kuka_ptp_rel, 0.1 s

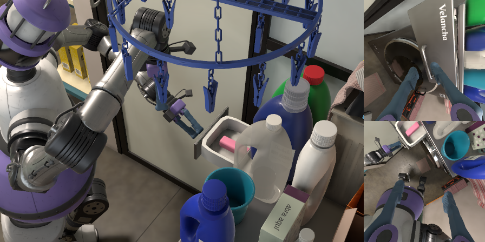R joints 152 29 -115 93 -39 97 -119, 391 -151 480, 3 0 -100, -9 -100 0, 87. L joints 40 43 -71 102 -148 19 -66, 527 83 12, 58 -67 -46, 33 -33 89, 29. Torso joints 189. Camera 306 -1061 1415, 10 65 -76, 99 -17 -2

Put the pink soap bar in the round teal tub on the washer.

R: PTP_REL {A1 -1.94, A2 -2.20, A3 -0.85, A4 -1.53, A5 -1.26, A6 -2.34, A7 1.24}
R: GRIP(81.3)
L: PTP_REL {A1 -2.21, A2 1.93, A3 1.20, A4 1.59, A5 -0.20, A6 -0.69, A7 -0.64}
L: GRIP(39.9)
